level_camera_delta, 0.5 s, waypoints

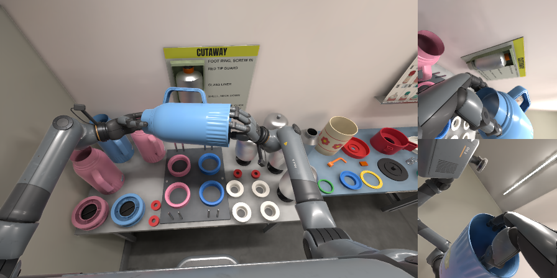R 40 425 372, -99 -1 11, -1 -97 -24, 89, tips 17 1 126, 29 106 123, 6 107 124, -18 103 122. L -196 432 411, 98 -16 -11, -18 -51 -84, 77, tips 16 -2 125, 28 -94 125, 6 -97 124, -16 -90 121. Base. Camera 869, 0 79 61, 100 0 0

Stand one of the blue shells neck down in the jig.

R500500500500500500507t508454478i500500500m500511497r496535481 L501499499499501499502t500501500i500498500m500498500r500498500 B500500500
